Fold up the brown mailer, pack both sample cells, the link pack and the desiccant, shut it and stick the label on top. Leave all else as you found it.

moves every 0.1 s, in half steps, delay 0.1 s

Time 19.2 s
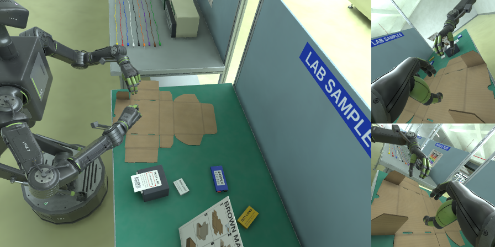C550 R463750459517583552526445579052t515513624i524580625m506581625r491540566l478539559e406713355 L458750506527583452459555572052t515488624i523420626m506420625r490460566l478461560e374759568

R608518449496500501500e534520537 L598514581500492500500
R609536457493498501500 L600532574499486498500
R608544462491498502500 L601546568499482498500
R602550464491500502500 L597548563500482497500
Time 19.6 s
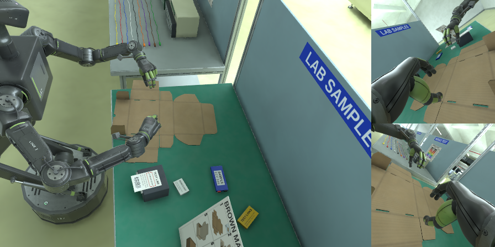C550 R486756448515585550525448581052t515513624i524580625m506581625r491540566l478539559e412718362 L479755522530583454454555569052t515487624i523420626m506420625r490460566l478461560e385752567

R586540470493502501500 L581542553500484497500
R570532475493502501500 L565534543500486497500
R562528478493500501500 L557530536502488499500
R543520483 L540520527502490499500
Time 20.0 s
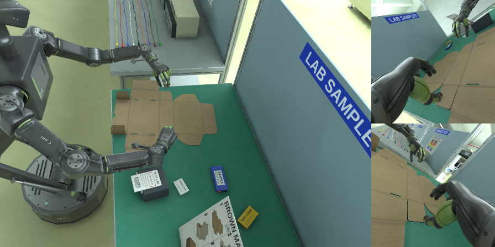C550 R504765442514588546526452584052t515513624i524580625m506581625r491540566l478539559e422723377 L497764533535583456447556564052t515487624i523420626m506420625r490460566l478461560e395747562

R518508493 L517508512
hold
hold
hold
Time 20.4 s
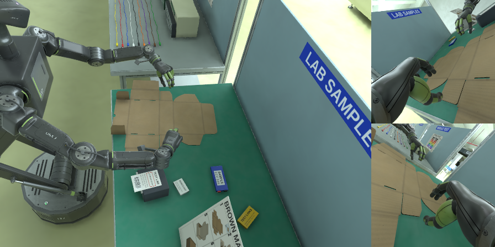C550 R509767441514588545526453584052t515513624i524580625m506581625r491540566l478539559e427722386 L501766535537583458446556562052t515487624i523420626m506420625r490460566l478461560e399744560

hold
hold
R494498499
hold
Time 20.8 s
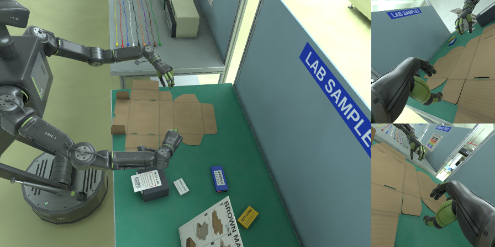C550 R509767441514588545526453584052t515513624i524580625m506581625r491540566l478539559e427722386 L501766535537583458446556562052t515487624i523420626m506420625r490460566l478461560e399744560

hold
hold
R496500501 L497502500
R489512506502504499500 L499514506499504498500
R482528512502506499500e486516483 L503528510499506498500
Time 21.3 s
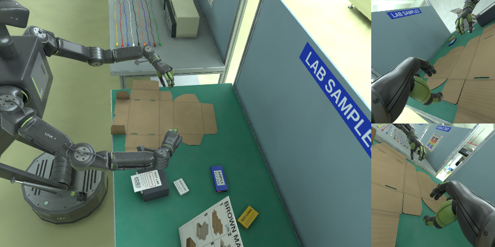C550 R508767441514588545526453584052t515513624i524580625m506581625r491540566l478539559e426723385 L501766535537583458446556563052t515487624i523420626m506420625r490460566l478461560e399744560

R477536516502508499500 L504534512499508498500
R478532515503506500500 L502532512499508498500
R486520508503504500500 L501518507
hold
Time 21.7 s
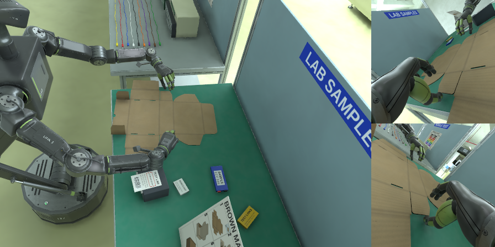C550 R504774443516588545530452582052t515513624i524580625m506581625r491540566l478539559e423727381 L502773537535582455450557565052t515487624i523420626m506420625r490460566l478461560e404739558

hold
R497502502t500498501
L498500497t500502501
R496502511t501497501 L497500490t500503501
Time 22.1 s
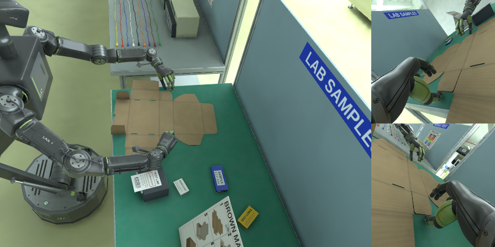C550 R504774444517587546530451582051t514515624i524580625m506581625r491540566l478539559e422727381 L502774538535582455450557565050t515485624i523420626m506420625r490460566l478461560e405738557

R496504521 L498500481
R496504527 L498502476
R496502527 L498500476t500503500
R496484521 L498482478t501503500
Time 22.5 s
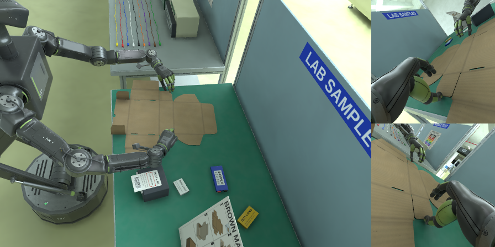C550 R504774447517588545531452582052t514513625i524580625m506581625r491540566l478539559e423728382 L502773534535582455450557565052t514487625i523420626m506420625r490460566l478461560e404740557

R495464519503500498500t503500500 L499462480496500498500
R496444524507500497500t504504500 L498442476492500496500t505496500
R492432535512500496500t505508500e504480492 L494432464491500495500t506492500
R491434553516506495500t506512500 L496438444489500493500t508489500
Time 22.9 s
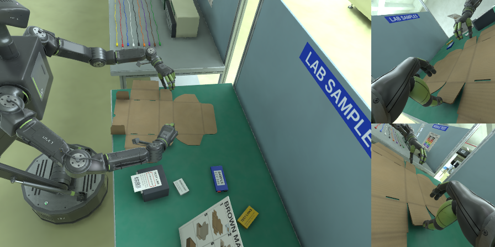C550 R504767451518586547530450581064t511502624i524580625m506581625r491540566l478539559e422726380 L503765531537581454451559564062t509497624i523420626m506420625r490460566l478461560e403742557

R492446570518510493500t506505501m500499500 L499452424489500493500t508492501
R491472589519514495500t505513501i500496500m500495499r499500499 L500478408489502496500t508492501
R493504597519518495500t506513501i500495500r499500498l501500498 L505510401490502497500t507488501i500505500m500505500
R492544596516520495500t506514501i500494500m500495499r500500497 L506542411t504496501
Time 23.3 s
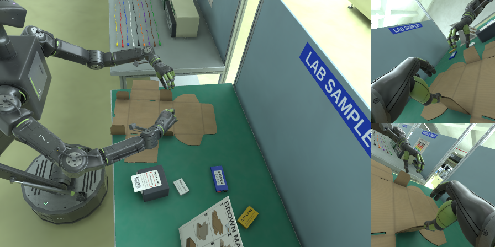C550 R503753464527580553535440572054t511509624i524578625m506578625r490540565l478539559e423722379 L502754515540577450454564561048t513483624i523420626m506420625r490460566l478461560e402745554

R495564581513520494500t502507500i499490499m500491499r500500497l500500497 L505556427t501498501i500505500m500505500
R492570560t499504499i499489499m500489499r500501498 L499568442t498500501i500506500m500505500
R489566544t499507499i500491499m500490499r500501498e491558546 L494566454t498501500i500502500m500502500
R490540526t500510498i500495499 L492542473t500490498i500506499m500505499r500500499l501500499
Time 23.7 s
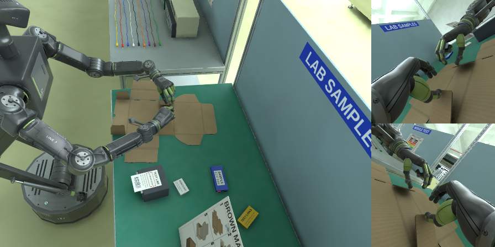C550 R502767479534576555540435564028t516523623i523566624m506567624r490540562l478539556e422733386 L503767501540576448454565560037t515479625i523427626m506427625r490460566l478461560e401751545

Rt500510498i500497499m500497499l501501499 Lt502477494i499511497m499511497r500500497l501500497
R498498501t499495502i501506501m500506502r500500502l500500502 Lt503472491i499514496m499514495
Rt499490503i501507502m500507502l500500502 Lt499508502i501497501m500498501r500500501l500500501
Rt499487503 L497498500t498521506l500500502
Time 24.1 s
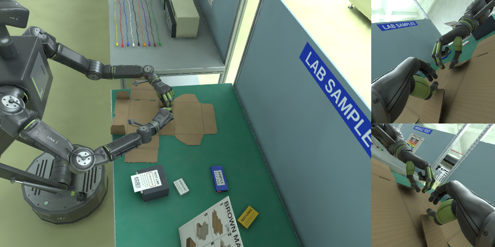C550 R502771482535575556540434564022t515530623i523566624m506566624r490541562l478540556e421737390 L502770499540575448454566560001t517455618i523439622m506439622r490460563l479461557e400753542

R499494498t499489501i500504500m500504500r500500502l500500502 L497496500t498528506
R501462492496500501500t499487500i500507500m500507500r500500502 L499466508504500502500t499526501i500491500m500492501l500500501
R505420483493500503500t500492500i500502500m500502500 L502426519507500505500t499515500i500498500m500499500
R499400483486498508500t500490499i500509500m500509500r500499501l501500501 L499406524512502508500t500516499i500491500m500491500
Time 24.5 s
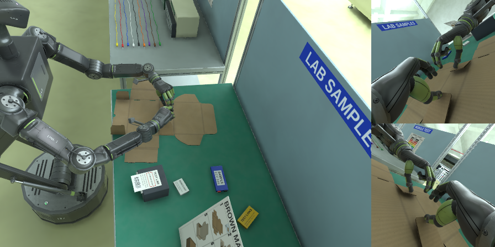C550 R502766480534577554541436565044t514515625i524574625m506574625r490541565l478540559e423734388 L503766500540577449453564561045t515487625i524427625m506427625r490460566l479461559e400752543

R487410487476492514500t501500500i500504500m500504500e537340483 L488412527518504513500t501500500e523450545
R463438499465482517500t501497500i500509500m500509500 L456436538522512515500t501495500e507460556
R436470513458472518500t501500500i500504500m500504500 L418468548524520514500e483480565
R422498527454466519500t500495500i500508500m500508500 L394486554525526516500t500495500e468492566
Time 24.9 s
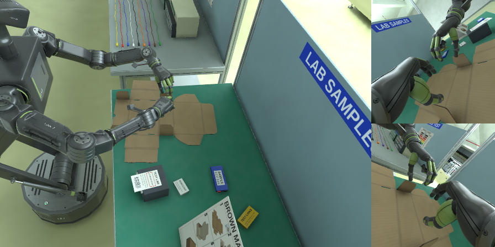C550 R497751478521589540539455580056t515511625i524581625m506581625r490540566l479539559e430704384 L497751507529586459452550572055t515490625i524420625m506420625r490460566l479461560e403744553

R424514533453466517500t500498500i500503500m500503500 L390490555525528516500
R433542541451466516500t500491500i500510500m500510500 L393492545524528511500
R444564545453466512500t500492500 L395494532522526503500t500499500i500501500m500501500
R462552533468476508500m500506500 L397498516522522483500t500496500i500502500m500502500l500500499
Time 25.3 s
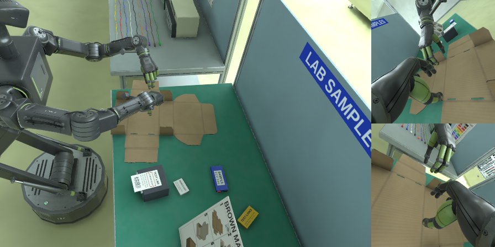C550 R481758485503599510520490598070t515505625i524590626m506590625r490540566l479539559e433689396 L474749518516595472464532588052t515487625i524420625m506420625r490460566l479461560e395742567

R483520511 L399502499520520464500t500498500l501500500
L398506484518520452500t500495500i499503500m500503500
L400506480517520448500t500500499i499500500m501500500
L403508481517518448500i500501500m500501500
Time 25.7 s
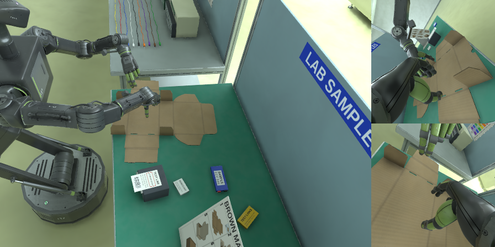C550 R478763487500600500513500599078t515500625i524593626m506593625r490540566l479539559e435690405 L453750519539590482484525595046t515483625i524422625m506422625r490460566l479461560e378748577

L408508484517518451500t500501500
L437504489512514467500
L475500494
L498500497
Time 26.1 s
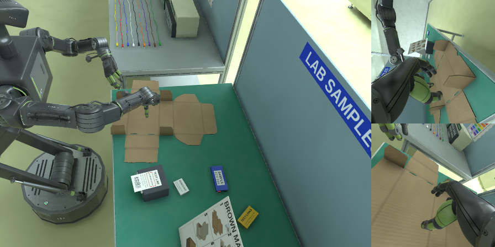C550 R477763487500600500513500599078t515500625i524593626m506593625r490540566l479539559e435690405 L438751517563577486501517598046t515484624i524423625m506423625r490460566l479461560e357751584

L500500497498500501500
hold
hold
hold
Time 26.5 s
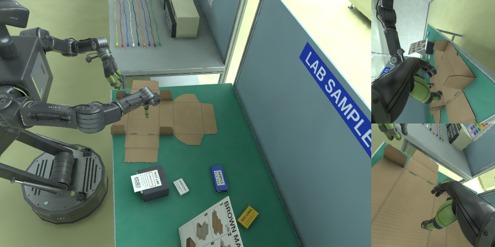C550 R478763487500600500513500599078t515500625i524593626m506593625r490540566l479539559e435690405 L439751517562577485501518598046t515484624i524423625m506423625r490460566l479461560e356751584

hold
L498496497
R498498497
hold
hold
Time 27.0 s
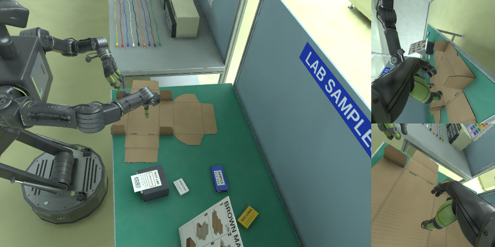C550 R478763487500600500513500599078t515500625i524593626m506593625r490540566l479539559e435690405 L438751517562577485501518598046t515484624i524423625m506423625r490460566l479461560e356751584

R496526501e502510509 L499528498
R491556502 L498558501t500499500
R490564503 L498570504t500494499i500503499m500503499l500500499
R494554502 L498564504t500495500i500505500m500505500l499500500e469518484
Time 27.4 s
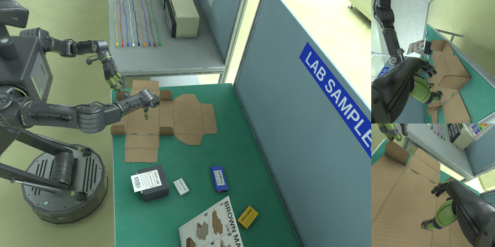C550 R477769487500600500513500599078t515500625i524593626m506593625r490540566l479539559e436692406 L438757517562577485501518598046t515484624i524423625m506423625r490460566l479461560e353753583

R496542501 L497540500t500496500e482514487
R496532498 Lt500497501i500504501m500504501e495506494
R498528497 Lt500497500i500505500m500505500l501500500
R498528497 Lt500496500i500505500m500505500
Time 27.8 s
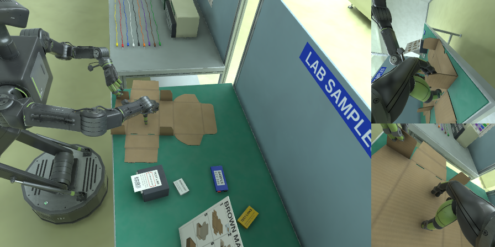C550 R476778488500600500513499599079t515500625i524593626m506593625r490540566l479539559e436699407 L438766518562577485500518598036t515478624i524428625m506428625r490460566l478461560e348755581

R496530495498500501500t500502500 Lt500495500i500506500m500505500
R498530494t500503500m500502501 Li500505500m500505500
Rm500503501 Lt499496500i500506500m500505500
Rt500504501 Lt499495500i500506500m500505500
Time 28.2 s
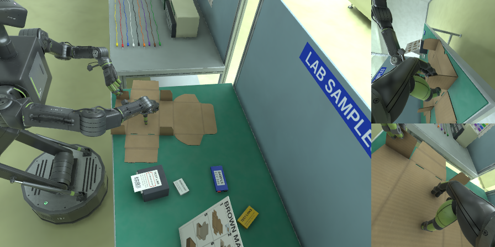C550 R476778489501600501513499599079t515498624i524593625m507591625r490540566l479539559e436700408 L438766518563577486501518598024t516473625i524434626m506434625r490460566l479461559e349755580

Rt500505501i499501500m499504501 L503500500t500495500i500506500m500505500
Lt500495500i500506500m500505500
Rt500506501m499505501 Lt500495500i500506500m500505500
Lt500495500i500506500m500505500
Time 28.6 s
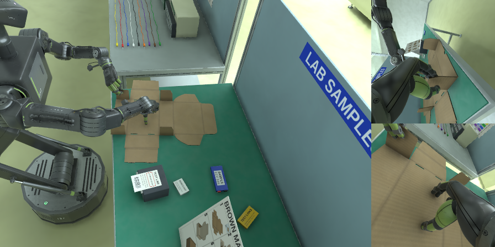C550 R476778489501600501513499599079t515498624i524593625m507591625r490540566l479539559e436700408 L438766518563577485501518598012t515468625i524442626m506440626r490460566l479461559e349755581

Rt500507501m499506501 L504500499t500495500i500506500m500505500
L508502501t500495500m500506500
Rt500507501 L508502501500502500500t500495500
Rt500508501 Lt500495498i499505498m500502498
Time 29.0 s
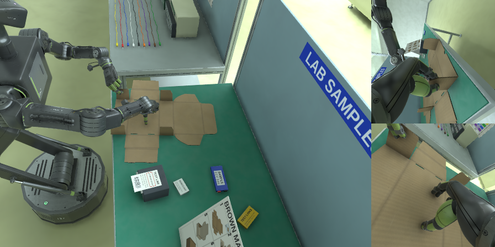C550 R476778488501600501513499599079t515498624i524593625m506592625r490540566l479539559e436700408 L438766518563577486501518598001t515463625i524447626m506446626r490460566l479461559e349755580

Rm499506502 Lt501488495i498508497m500504497r500500498l500499498
Rm499507502 Lt502481492i497511496m499508495r500500497l500500497
Lt502480492i496511496l501500497
Rt500509500 L507498499501500504500t502480492i496512495m499509495r500500497l501499497
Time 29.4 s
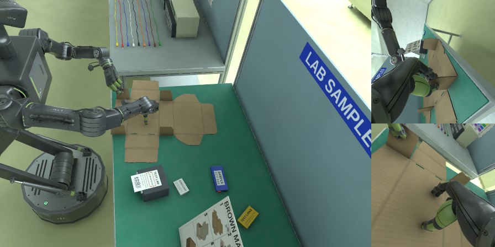C550 R476778488501600501513499599079t515499624i523594625m506592625r490540566l479539559e436700408 L438766518562577485501518598000t515461624i525449626m506447625r490460564l479461558e349755580

L516494500499498518500m500508496r500500497l501499498
Rm499507501 L524488501498498532500l500500498
Rt501509501m499507501 L531488503498500540500r500500497l500500498
L532488502498500540500
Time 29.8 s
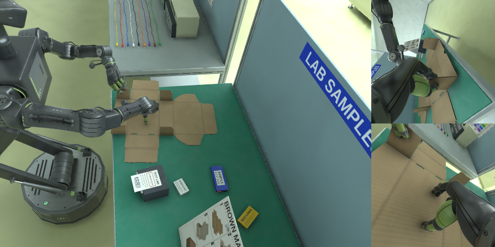C550 R476778488501600501513499599079t515499624i523594625m506593625r490540566l479539559e436700408 L440765518553584485499519598000t515461624i524449626m507448625r490460561l479460555e356754581

Rt501509501 L532490502498500540500r500499497l500499498
L534490504498498540500
Rt500509501 L535492503498498540500
L540494502497498538500r499499499l500499499
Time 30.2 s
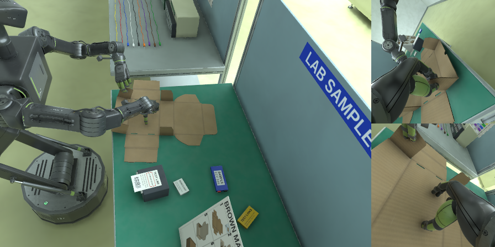C550 R476778488501600501513499599079t515500624i523594625m506594625r490540566l479539559e436699408 L445763518526595484494518598000t515461624i524449626m507448625r490459558l479459552e373750578

Ri501499500 L545500502496500534500
L551506503498500527500
L558516502r500499499
L561528503501500504500
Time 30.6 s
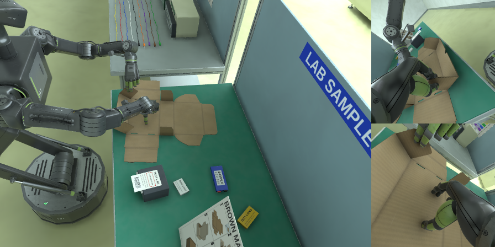C550 R476778488501600500513499599078t515501624i524594625m506594625r490540566l479539559e436699408 L452762518502598482489518598000t516461624i524449626m507448625r490459557l478458551e387746573

Rt500508501m500505502 L559542504
L547546504
L527532502
R495532497 L510518503
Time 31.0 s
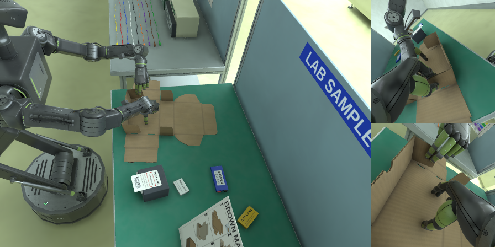C550 R476778488501600501513499599078t515500624i524593625m506594625r490540566l479539559e436699408 L463768519500598482489518598000t516460624i524449626m507447626r490458556l478458551e395744567

Rt499508501
Rm500505501 Lt501482493m498510495r500499499
Lt501483494i497511496m498509495
Rt499508501 L498502501t500492497i499505498m500504498
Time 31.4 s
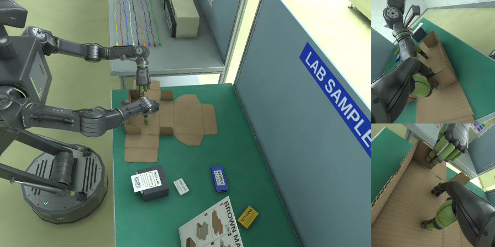C550 R476778488501600501514499599078t515501624i524593625m506594626r490540566l479539559e436699408 L464769519500598482489517598000t516460624i524449626m507447626r490458556l478458551e395744566

L493496501t500501500i500499500m501500500r500501500
L493496501t500503500i500498500m501497500
L497500500t500504500i500495500m501495500
Lt500513500i500485500m500486499r500501503l500501502
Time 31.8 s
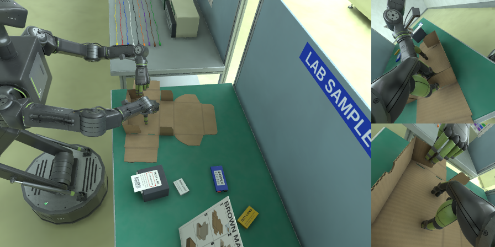C550 R476778488501600501514499599078t516500625i524593625m506594625r490540566l479539559e436699408 L463768519501599483489517598001t516462624i525447626m507446626r490458556l478458551e394744567

Rm500505501 Lt500518500i499483499m500482499r500501504l500501503
Lt500513500i499485499m499487500r500501507l501503504
Rt498508501 Lr500501506l501501505
hold
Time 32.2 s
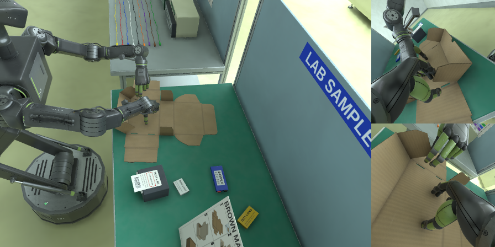C550 R476778488501600501514499599078t516500625i524593625m506594625r490540566l479539559e436699408 L463768519501598483489517598033t516478624i524431625m507429625r490459560l478460554e394744567

Lr500500502l500500503
Rt498508500 L500500500t499500500r500500502
Rt499504500i499499500m500501500
Rt499506500i499497500m500497500r500501499l500500499 Ll500500501
Rt500510501i499495501m500495500r500500497l500500497
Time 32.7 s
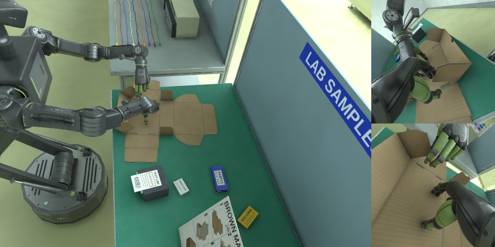C550 R476778488501600501514499599078t515500624i524593625m506594625r490540566l479539559e436699408 L463768519501598483489517598037t515479624i524427625m506428625r490460566l479461559e394744567

Rt500509501i500497501m500497501
Rt500507501i500499501r500500497
Rt500505500m500500501r500500497l500500498 L499488498t500501500i500499500m500499500
Ri500500499r500501498l500501498 L496452498
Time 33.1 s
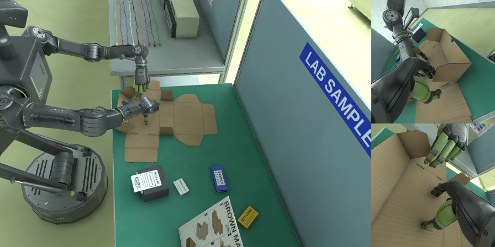C550 R476778489501600501513499599078t515499624i524591626m506592625r490540563l479540557e436700408 L463768519501598483489517598037t515479624i524427625m506428625r490460566l478461559e394744567

Rt500504500m500501500l500500499 L494418499500498497500t500502500i500498500m500498500
Ri500501500r500501501l501500501 L494402499m500498500
R494516492t500508501i500496500m500497500r500500502 L499412486502498499500t500508500i500492500m500491500
R494470492t500515501i500493500m500493500r500500501e498472491 L510440448507494502500t500508500e516482495
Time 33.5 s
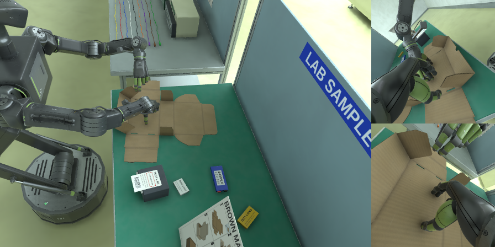C550 R476778489501600501513499599078t516498624i524592625m506592625r490541561l479540555e436700408 L462754519502598483488517598040t515481624i524425625m506426625r490460566l478461559e396740569

R500424490499498498500t500521501i500488501m500489500r499501498l500501498e496444483 L519472415512488503500t500507500i500493500m500493500e542482459
R518400475503498490500t501521499i499488500m500488499r500500497l500500498e492442468 L521500399517486502500t500511500i500489500m500490500
R535412454505496483500t500498500i500499500m500499501r499500500l500499500e489464455 L519526395517488502500t500507500i500494500m500494500
R553436432505494478500t499494500i500500499m500500501r500500503l500499502e490490449 L515562406515494503500t501515500i500486500m500486500
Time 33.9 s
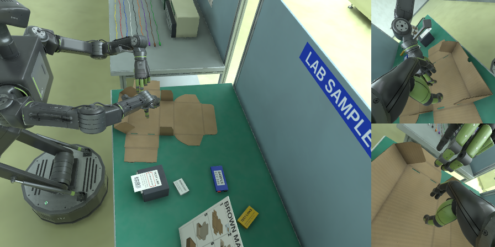C550 R478766486503600501512499599048t516518625i523581626m506582625r490541560l479540555e435690404 L465747505502600491481509598059t514490624i524416625m506416626r490460566l478461559e404735562

R568450422506494475500t499494500i501500500m500499501r500500503e489506448 L510572426514498502500
R575458417506494472500r500500502l500500502e486512447 L504548461
R570466421506492472500i500500501m500499500r500499503l500500503 Lt500502500
R555488438504494476500t500507499i499496500m500497499
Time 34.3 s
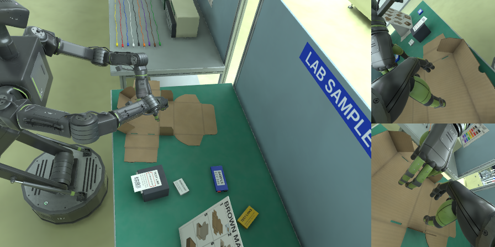C550 R493755471521598506507493599051t515514625i524580625m506580625r490541563l478539557e432690392 L468759489500600501478499598087t515505624i524402625m506402626r490460566l478461559e408738552

R536510458503496485500t500502500i500499500m500499500r500500502
R518512481501498492500t500509499i500495499m500495499r500500499l501500499
R505504493t500498500i501500500m500499500r500500501l501500500
hold
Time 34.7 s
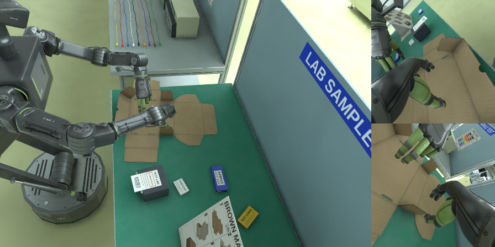C550 R503755461533594509502489599044t515519624i524578625m506578625r490540565l478539559e431695387 L468759489500600500478500598088t515505624i524402625m506402626r490460566l478461559e408738552

Ri500501500r500500501 L497498500
L497498500
hold
R497498502 L496498501
R498498504 L494496499
